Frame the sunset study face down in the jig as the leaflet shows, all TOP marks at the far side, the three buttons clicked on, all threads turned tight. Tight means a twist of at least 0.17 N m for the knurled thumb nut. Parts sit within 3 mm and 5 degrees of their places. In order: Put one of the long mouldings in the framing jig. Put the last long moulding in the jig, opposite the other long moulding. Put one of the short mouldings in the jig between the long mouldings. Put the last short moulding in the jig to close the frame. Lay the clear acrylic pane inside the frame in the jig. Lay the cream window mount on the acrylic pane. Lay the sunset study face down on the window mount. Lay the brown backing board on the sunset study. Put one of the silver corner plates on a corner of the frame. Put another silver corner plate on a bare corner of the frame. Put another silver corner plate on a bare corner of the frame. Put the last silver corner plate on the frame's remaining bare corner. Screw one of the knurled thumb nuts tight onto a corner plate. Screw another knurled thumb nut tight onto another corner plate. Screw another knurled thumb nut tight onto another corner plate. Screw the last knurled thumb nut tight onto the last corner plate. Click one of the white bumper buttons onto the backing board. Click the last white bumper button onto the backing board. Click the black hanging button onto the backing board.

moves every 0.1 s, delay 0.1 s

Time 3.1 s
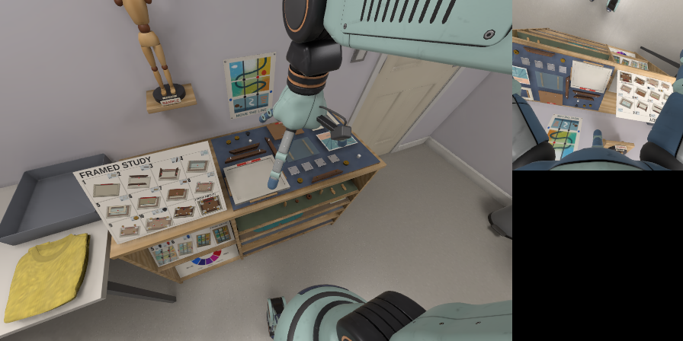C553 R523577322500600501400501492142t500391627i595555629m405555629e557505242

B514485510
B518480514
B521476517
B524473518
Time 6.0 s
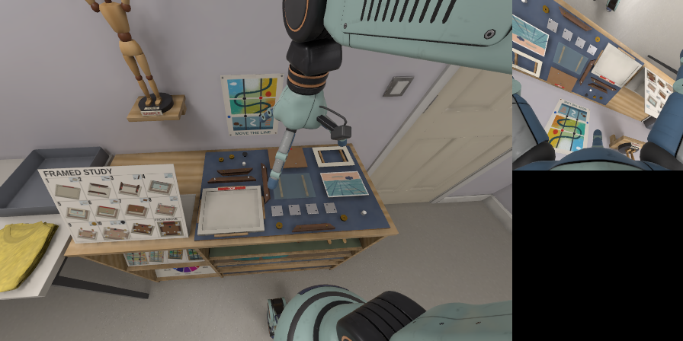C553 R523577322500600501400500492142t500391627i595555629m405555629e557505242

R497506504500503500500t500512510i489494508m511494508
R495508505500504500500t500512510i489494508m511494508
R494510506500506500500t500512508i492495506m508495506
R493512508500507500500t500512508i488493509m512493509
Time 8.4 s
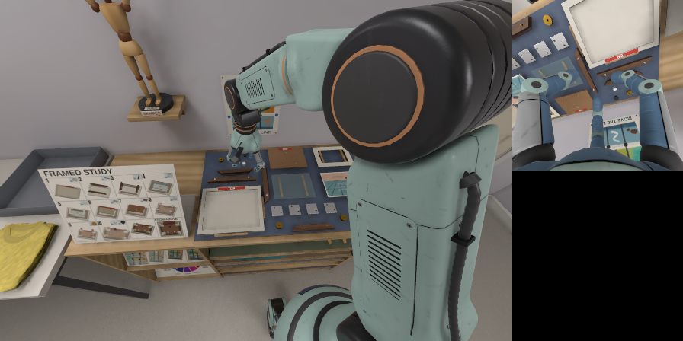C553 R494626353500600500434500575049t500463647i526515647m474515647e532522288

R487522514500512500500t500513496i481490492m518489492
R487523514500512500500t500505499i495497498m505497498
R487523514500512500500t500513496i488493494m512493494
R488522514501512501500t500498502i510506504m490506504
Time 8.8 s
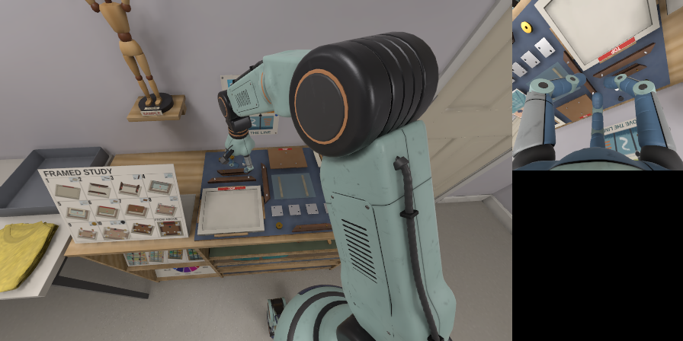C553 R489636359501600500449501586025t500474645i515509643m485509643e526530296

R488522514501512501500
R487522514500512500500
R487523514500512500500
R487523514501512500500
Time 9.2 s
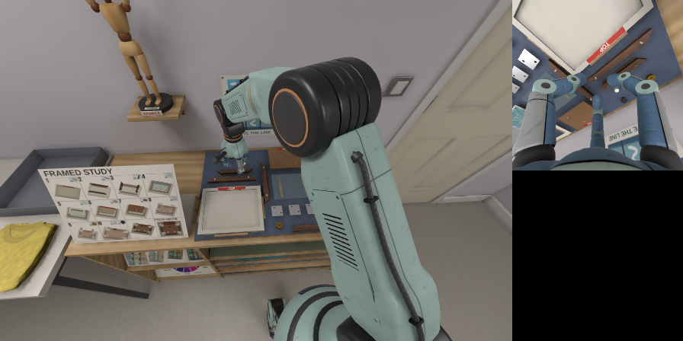C553 R484645364500600499463501593037t500472646i523513646m477513646e522537301

R488522513501512500500
R489520512500511501500
R490518512500509501500
R491517510501508500500
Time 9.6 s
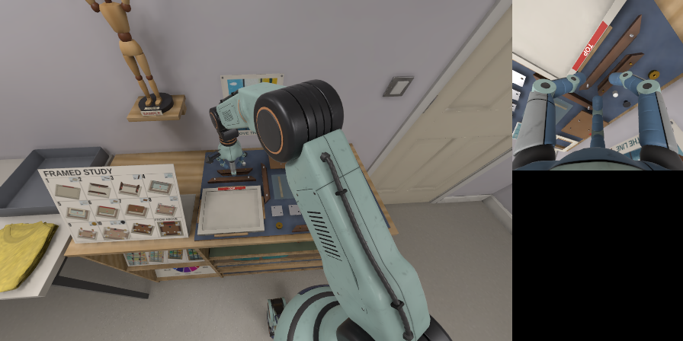C553 R478655370500600499481501598040t500472647i524514646m476514646e518547307

R493516507501507500500
R495514505500505500500
R497512504500503500500
R498511502
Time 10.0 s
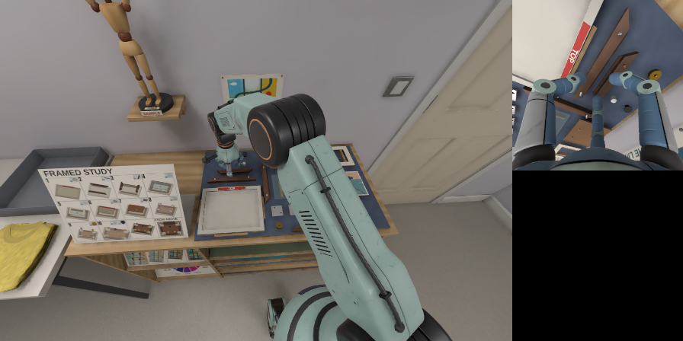C553 R475662374500600499492501600040t500472647i524514646m476514646e515555311

R499508500
R500505500
hold
hold
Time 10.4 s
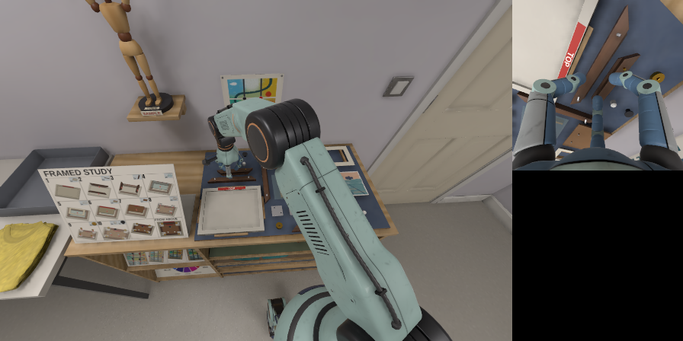C553 R475665374500600500492500600040t500472647i524514646m476514646e514557312

R500500500
hold
R500501500t500501500i500499500
R500506500t500504499i495497499m505497499
R500512500t500501500i500499500m500500501
R501519499t500503499i496498499m504497499
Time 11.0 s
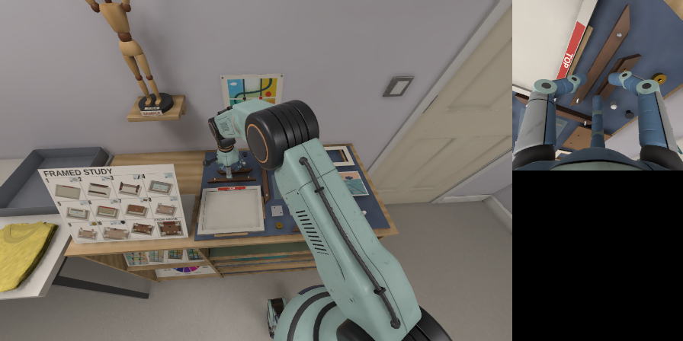C553 R475667374500600500492500600036t500474646i522513646m477513646e514557312

R501522499t500499500i501501500m499500500
R501519500
R500514500t500499501
R500507500i501500501
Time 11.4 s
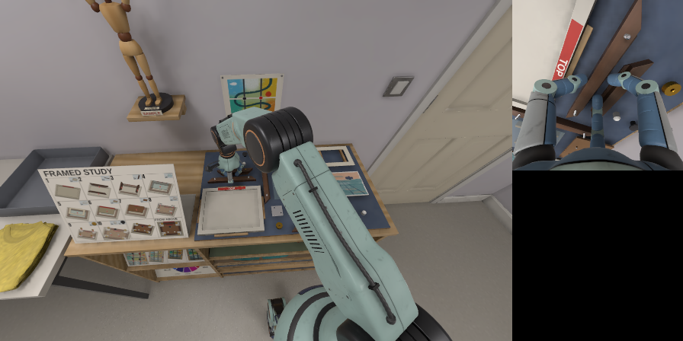C553 R475676374500600500492500600036t500474646i522513646m478513646e513562314

hold
hold
Rt500505500i496498500m504498500
Rt500506500
Ri495497500
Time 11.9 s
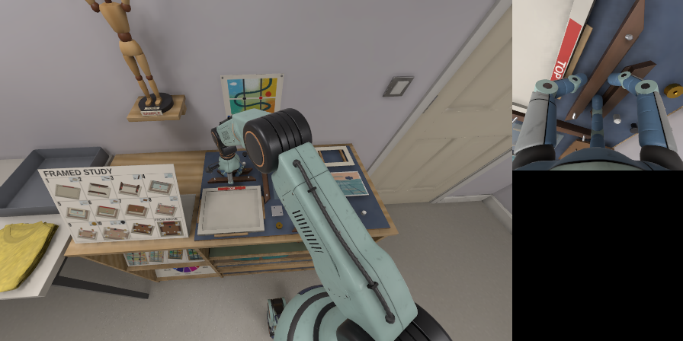C553 R475677374500600500492500600035t500474647i522513647m478512646e513563314

Rt500500499i496498500m504498500
Ri496498500
Rt500503499i499499499m500499500
Rt500507498i496497498m503498498
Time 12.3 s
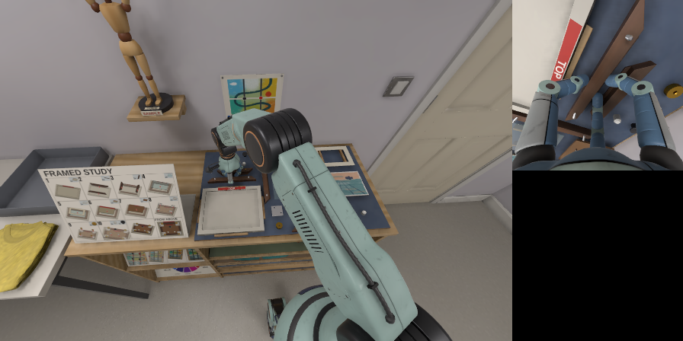C553 R475677374500600500492500600027t500476647i517510647m482510646e513563314

Rt500510497i493495496m506496496
Rm507495496
Ri494494497m505495497
Rt500508497i497494498m502495499
Ri498494498
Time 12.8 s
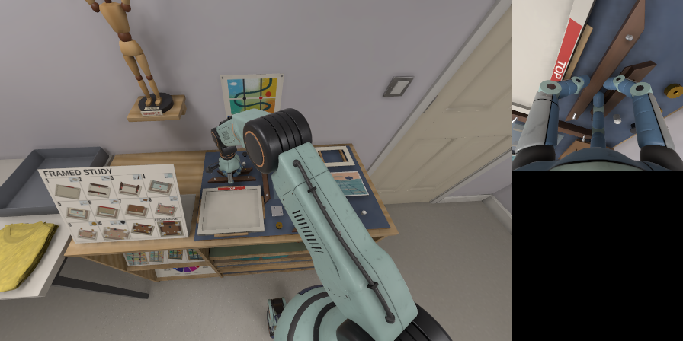C553 R475677374500600500492500600021t500478646i513510645m486510644e513563314

Ri499494498m501495499
R500495500
R500486500t500507497i500495499m499495499
R500477494t500507498i497497499m502497499
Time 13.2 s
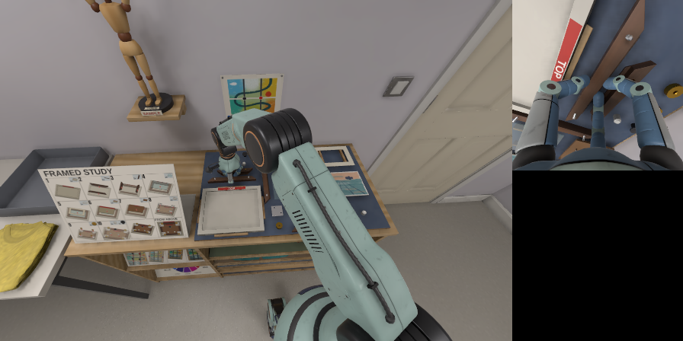C553 R475675374500600500492500600021t500478647i514510645m486510645e513561314

R501470484500499500500i498497499
R502473471500498500500t500506498
R502485457500497500500m501497499
R503495444500496500500
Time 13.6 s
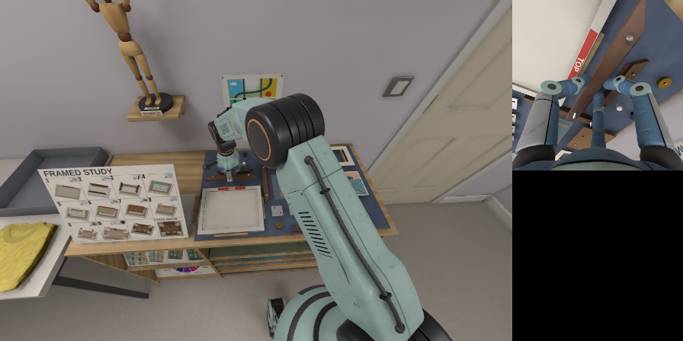C553 R475665367500600500491500600021t500478647i513511645m486510645e515551308

R504499437499495500500
R504500436499495500500i499496499
R504500441499495499500
R503504450499496499500
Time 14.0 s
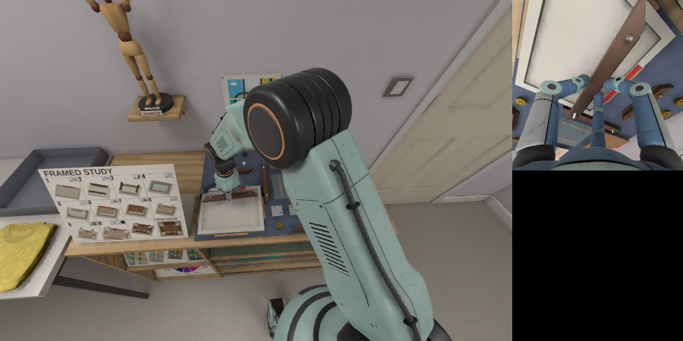C553 R477664338500600501483499598021t500478647i513510645m486510645e515534293

R502510463499497500500
R501515478
R501518491
R500515498
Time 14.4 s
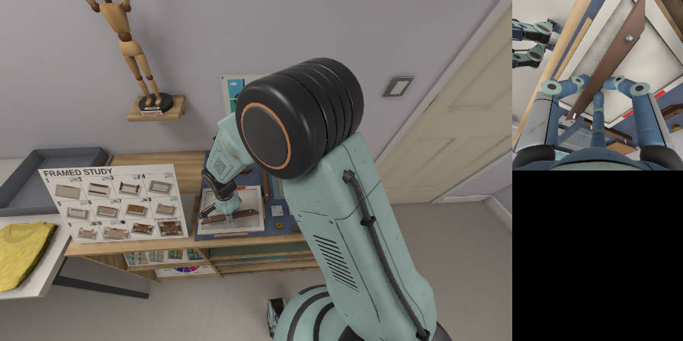C553 R478668324500600500479500598021t500478647i513510645m486510645e514533291

R500507500
hold
hold
R500502499
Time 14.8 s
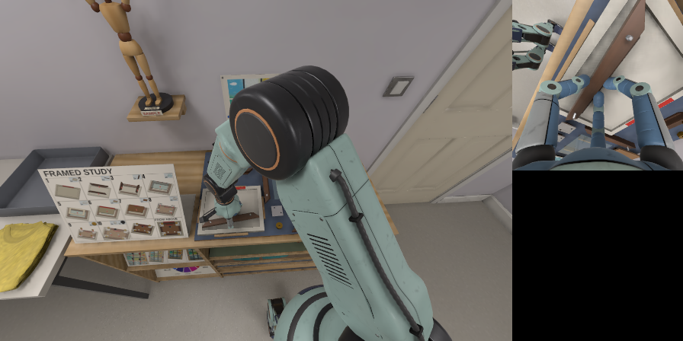C553 R478672323500600500479500598021t500478647i513510645m486510645e512535292

R499504497
R500504493500504500500
R502502489500509500500
R502500490500509500500
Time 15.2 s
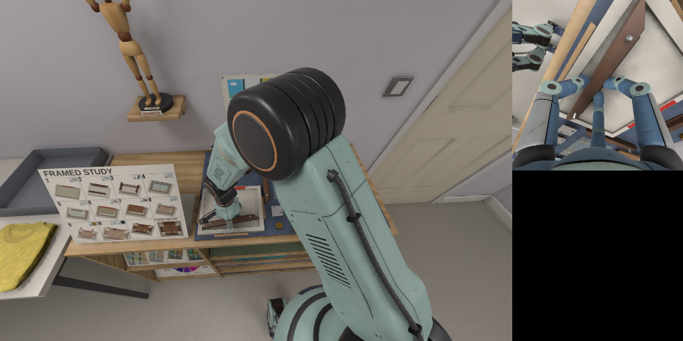C553 R478673322500600500481500598021t500478647i513510645m486510645e512535292

R501500492500507500500t500504498m500497500
R501500496t500502500i500499500m500499500
Rt500499500i501501500m499501500
Rt500497500i503502500m497502500
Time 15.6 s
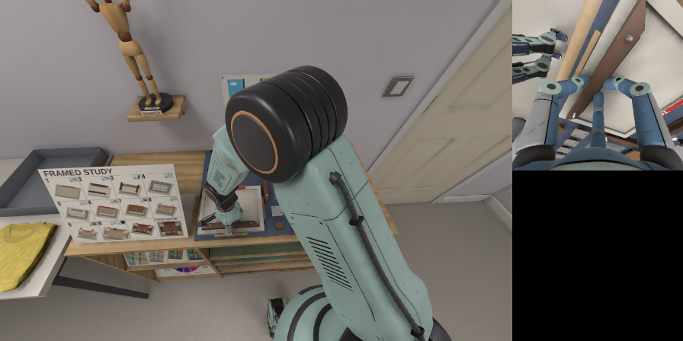C553 R479673318500600500491500600022t500478647i513510645m485510645e511534291

Rt500495499i505503500m495503500
Rt500493499i509504501m492503501
Rt500496500i509503501m493502501
Rt500498500m495501501
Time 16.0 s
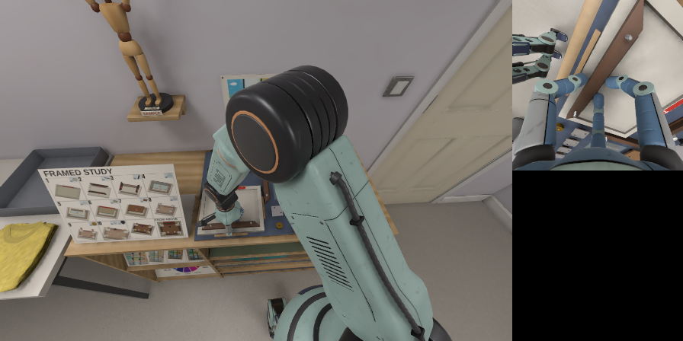C553 R479673318500600500491500600035t500471647i520514646m480513645e511534291

Ri504500501m497501501
hold
hold
R500492500m499500500
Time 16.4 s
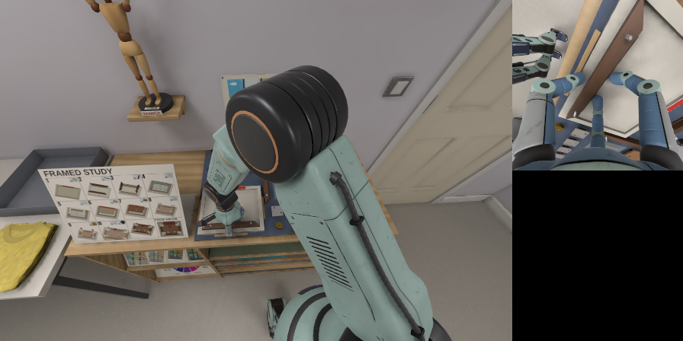C553 R479673318500600500491500600042t500471647i525515647m476514646e511534291

R501483501500502500500
R505475507500507500500
R510472515500513500500i499499500
R518481527500523500500t500504499i495497498m504497499
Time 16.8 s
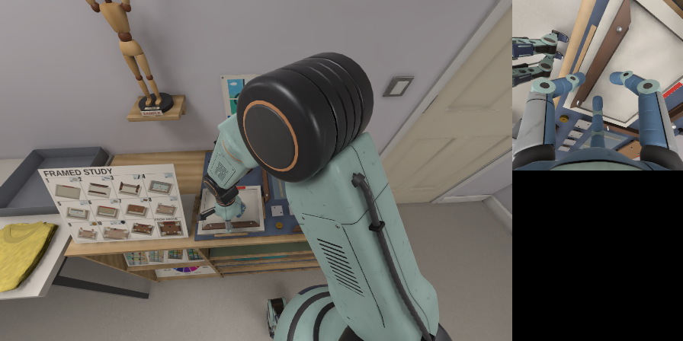C553 R481663322500600500502500600042t500471647i525514647m475514646e517529288

R525492537500532499500t500503500i498499500m502499500
R530499544500539499500t500503499i496498499m504498499
R532500549500542500500t500499500i501501500m499501500
R533500550500543500500t500500501i501500500m499500500
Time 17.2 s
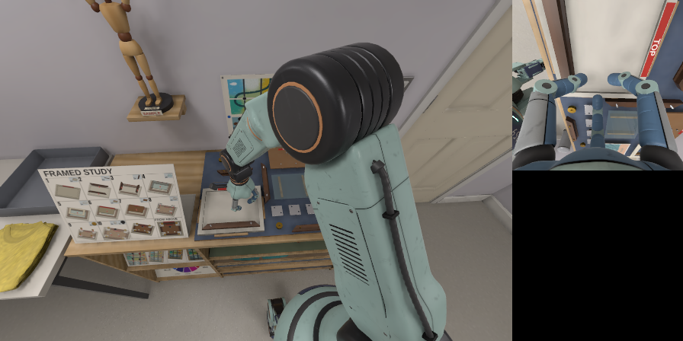C553 R492661337500600500548500588035t500474646i522513646m478513646e523529293

R534500550501544499500t500500501m499501501
R533501548501542499500
R530501544500539499500
R524502537500532499500
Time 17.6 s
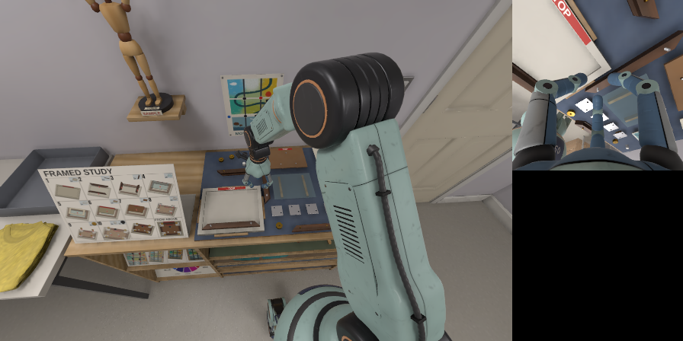C553 R506661359500600499591501541037t500474647i523513646m477514647e530535303

R519504529501525500500
R511509517501515500500
R505512507501506499500
R501509502501502499500
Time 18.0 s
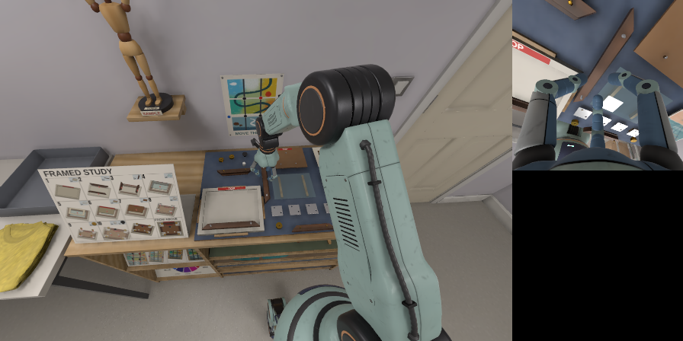C553 R513664370500600499600500509037t500474647i523513646m477514647e534541310

hold
hold
R500500500
R500501500
R502508500
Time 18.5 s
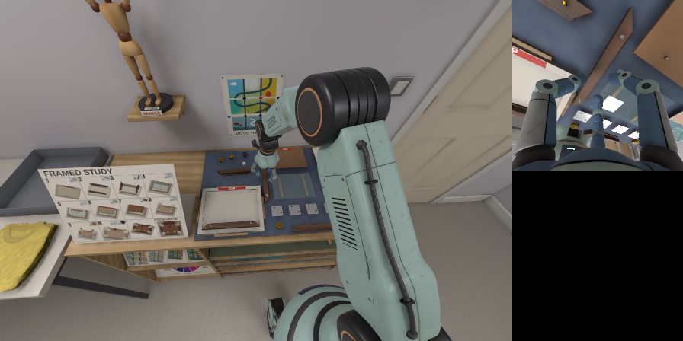C553 R513666370500600500600500508037t500474647i523513646m477514647e534542311

R503516500
R503519500
R501518500
R498512499
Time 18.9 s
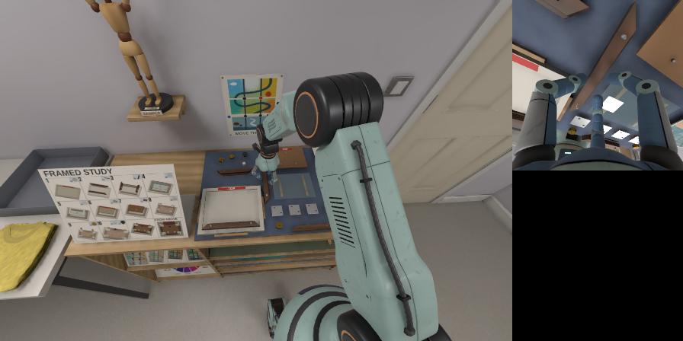C553 R514671370500600500600500509037t500474647i523513646m477514647e534546313

R495505499
R493501499
R493500500
R496500500
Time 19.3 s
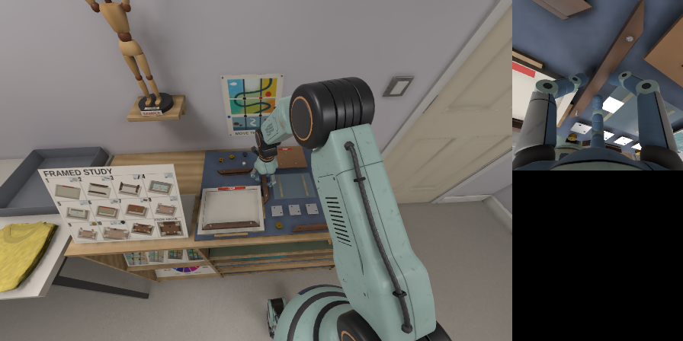C553 R512675370500600500600500509037t500474647i523513646m477514647e532548314

Ri500500501m500499500
hold
hold
R501502500500501500500
R503504500i499500500
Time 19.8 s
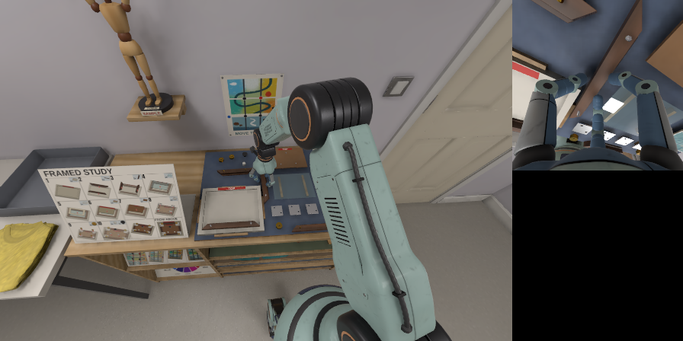C553 R512675370500600500600500509037t500474647i523513647m477514647e532548314

R504505500m500498500
R503504500
R501503500m500499500
Rm500501500
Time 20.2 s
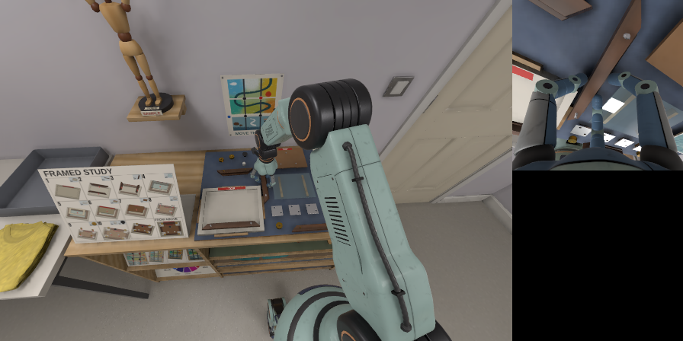C553 R513676370500600500600500508036t500474647i523513647m477512647e532549315

hold
Rt500506500i495497500m505498500
hold
Rt500506500i499499500
Rt500500499m505497500
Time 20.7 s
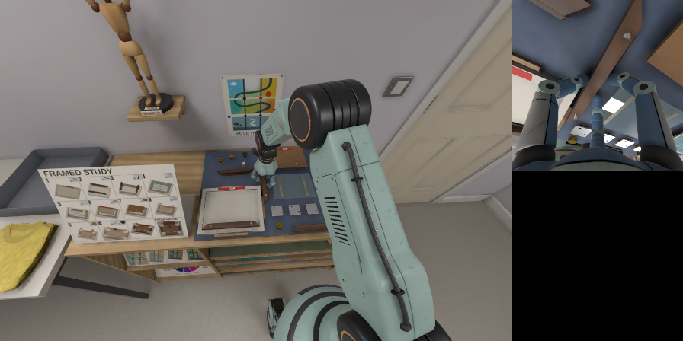C553 R513677370500600500600500508031t500477647i520513648m480512647e532549315

Rt500505498i494495497m503498498
Rt500509496i489492495m507495496
Rt500510496i489492495
Ri492492496
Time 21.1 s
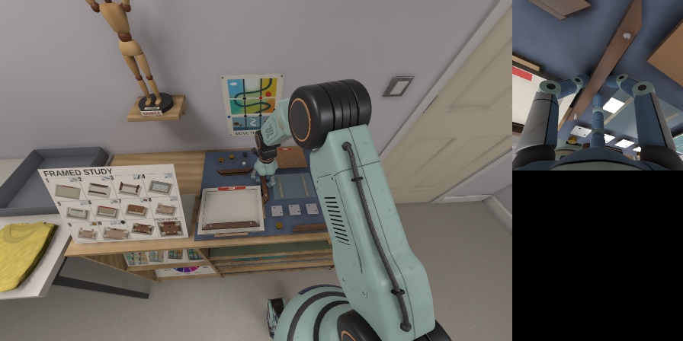C553 R513677370500600500600500508024t500478647i516512646m485511645e532549315

Rt500508497i496495498m505495498
Ri498496499m504495498
hold
R500498500
R500490500t500507498i499496499m501495499
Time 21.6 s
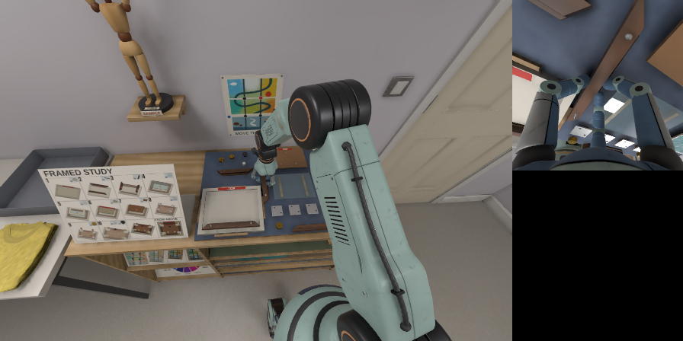C553 R513677370500600500600500508020t500479647i513510645m487511645e532549315

R500481500500498500500i500496499m500495499
R497472498500489500500
R494469496500479500500t500507497i501496499
R491478495500469500500t500506497i499497499m501497499
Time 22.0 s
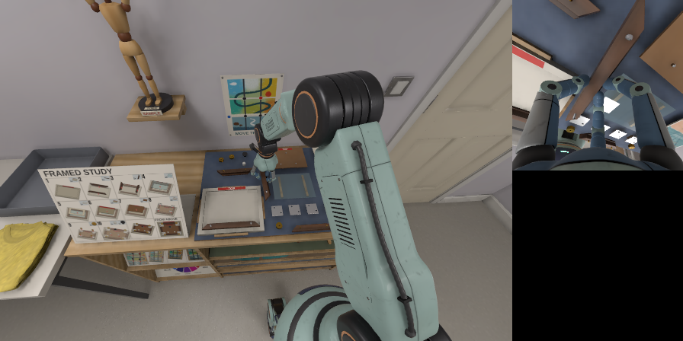C553 R512666369500600501597500524021t500478647i513510645m486510645e533542310

R489491494499462500500
R488498494499459500500
R488500494500459501500t500506498
R488500493500458501500
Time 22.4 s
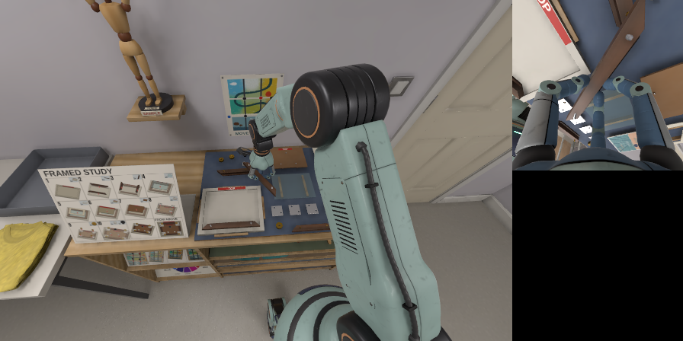C553 R507663366500600500572500569021t500478647i513510645m486510645e532540308

R489500493500458500500
R489500494500459500500
R488500494500459500500
R488500493500459500500
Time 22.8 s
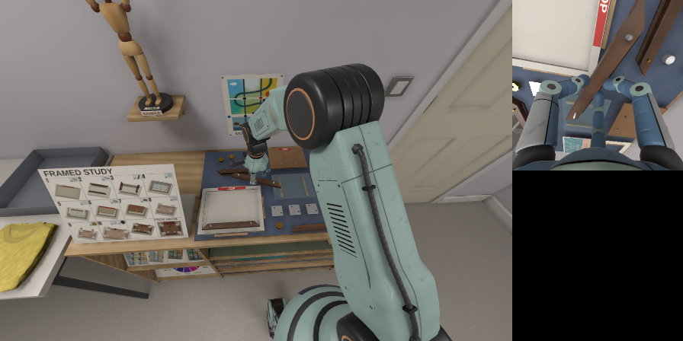C553 R502663364500600500517500598021t500478647i513510645m486510645e529540307

R488500493499459501500
R488500493499459501500
R489500494500459500500
R489500494500459500500
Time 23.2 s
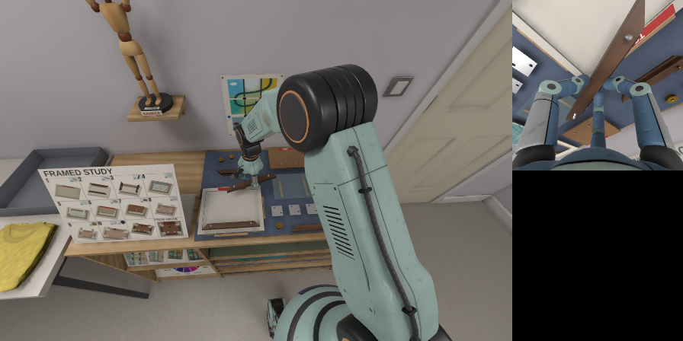C553 R497663360500600500456500590021t500478647i513510645m486510645e526540306

R488500493500459500500
R488500493500459500500
R489500493500459501500
R489500493500459501500
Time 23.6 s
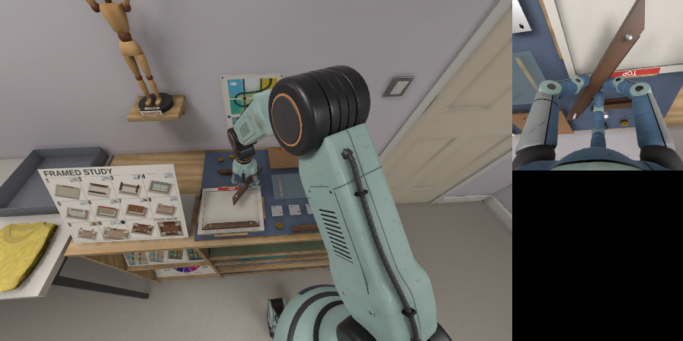C553 R492663358500600500412500547021t500478647i513510645m486510645e524540304

R489499494500459500500
R488499494500459500500
R488500493500459500500
R488500493500459500500
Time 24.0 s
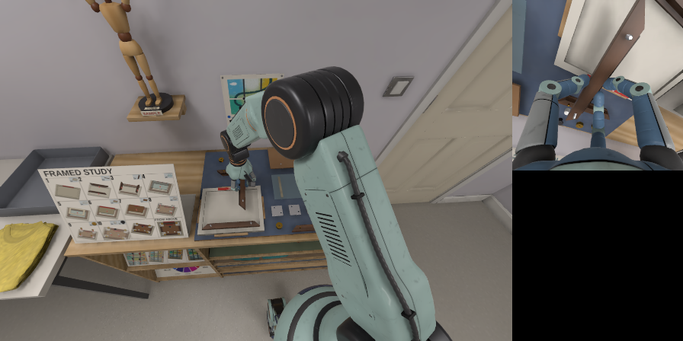C553 R487663355500600500401500486021t500478647i513510645m486510645e521539303

R488500493500459500500
R488500494500458501500
R489500494500458501500
R489500493500459500500
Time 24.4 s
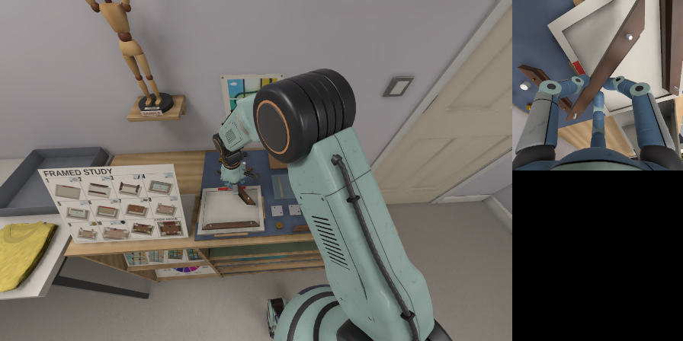C553 R481663352500600500429500430021t500478647i513510645m486510645e518540301

R489501493500460500500
R489506494500462500500
R490512495500467500500
R494516497500480501500
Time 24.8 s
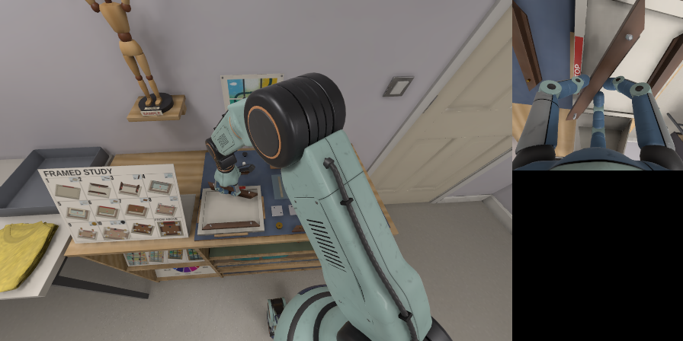C553 R477665349500600500480500402021t500478647i513510645m486510645e515540300

R498517499500492501500
R500511500
hold
hold
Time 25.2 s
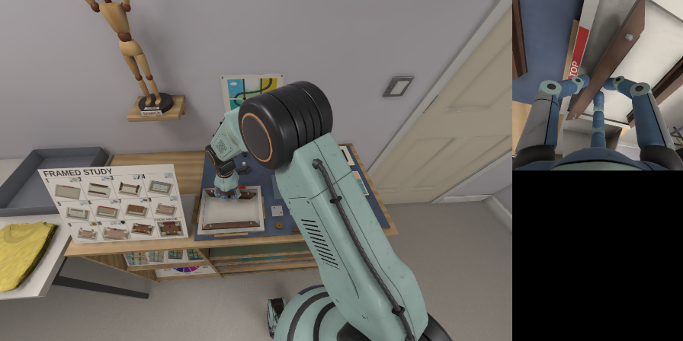C553 R476671348500600500493500400021t500478647i513510645m486510645e513544302

hold
R501504500500500501500
R501507501500498502500
R501506506500494502500
R500502510500491501500
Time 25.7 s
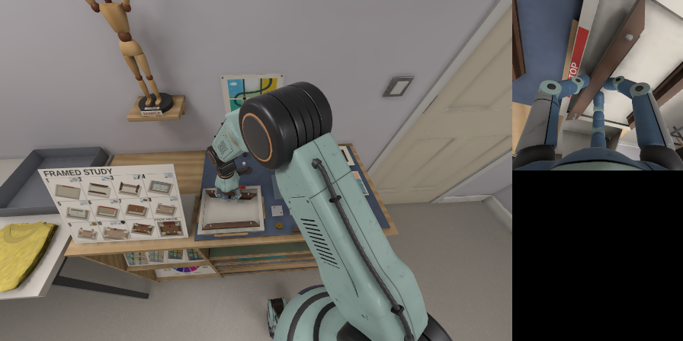C553 R476673349498600500495500400021t500478647i513510645m486510645e514545304

R500500510500491500500
R500500508500493500500t500504498i500497499m500497499
R500500505t500501500i500499500m500499500
R500500501500499500500t500499500i501501500m499501500
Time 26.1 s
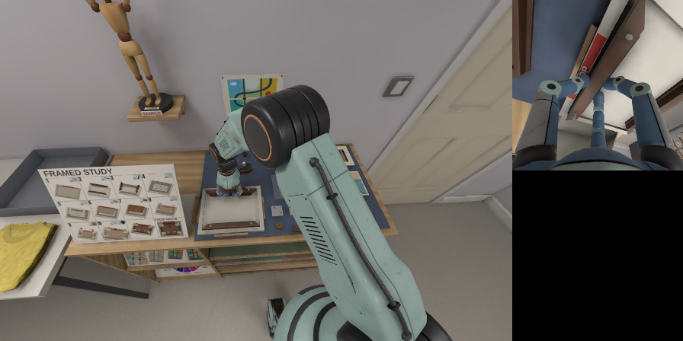C553 R476673353498600499507500400021t500478647i513510644m486510645e514547305

R500500500t500497500i503502500m497502500
Rt500495499i505503500m495503500
Rt500493499i510504501m491503501
Rt500496500i509503502
